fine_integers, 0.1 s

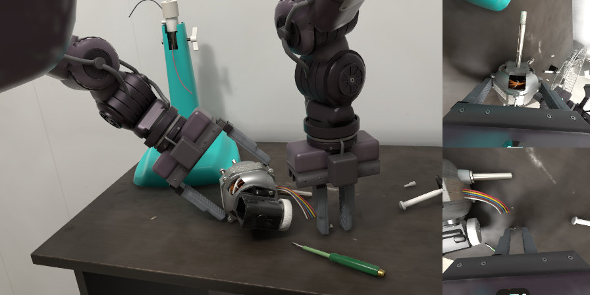R 577 -122 765, 0 0 -100, 49 -87 0, 22. L 597 19 802, 15 -71 -69, 34 -61 71, 99. Camera -6 -212 1127, 86 36 -37, 34 -93 -11
57701,-12193,76484,-30384,-7977,-25,2221,59745,1933,80239,22757,4830,-67,9862

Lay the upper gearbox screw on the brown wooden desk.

57663,-12141,76580,-30384,-7975,-22,2221,59774,2055,80235,22759,4830,-79,9862
